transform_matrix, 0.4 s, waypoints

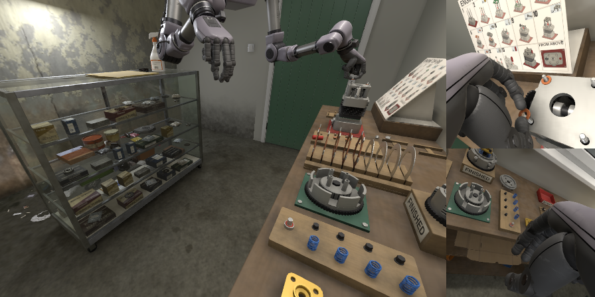R 431 -315 1087, 0 0 -100, 100 0 0, 24, tips 15 27 124, 22 66 126, 5 66 125, -11 41 66, -27 38 60. L 443 419 1031, 8 2 -100, -33 -94 -4, 2, tips 15 -32 109, 22 -55 110, 5 -44 66, -12 -42 58, -28 -39 53. Base. Camera 878 -605 1143, -74 49 -46, 55 83 1
right matrix: 0.001 1.000 0.002 0.431 1.000 -0.001 -0.001 -0.315 -0.001 0.002 -1.000 1.087; gripper: 0.024; thumb: 0.015 0.027 0.124; index: 0.022 0.066 0.126; middle: 0.005 0.066 0.125; ring: -0.011 0.041 0.066; little: -0.027 0.038 0.060
left matrix: 0.939 -0.334 0.084 0.443 -0.336 -0.942 0.015 0.419 0.074 -0.042 -0.996 1.031; gripper: 0.002; thumb: 0.015 -0.032 0.109; index: 0.022 -0.055 0.110; middle: 0.005 -0.044 0.066; ring: -0.012 -0.042 0.058; little: -0.028 -0.039 0.053
base: 0.000 0.000 0.000

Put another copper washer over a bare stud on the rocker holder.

right thumb: 0.015 0.027 0.125; middle: 0.005 0.067 0.125; ring: -0.012 0.040 0.066; little: -0.027 0.038 0.059
left matrix: 0.939 -0.333 0.084 0.442 -0.336 -0.942 0.015 0.418 0.074 -0.042 -0.996 1.018; gripper: 0.000; thumb: 0.017 -0.037 0.106; index: 0.021 -0.052 0.108; middle: 0.005 -0.044 0.065; ring: -0.012 -0.042 0.059; little: -0.027 -0.040 0.053
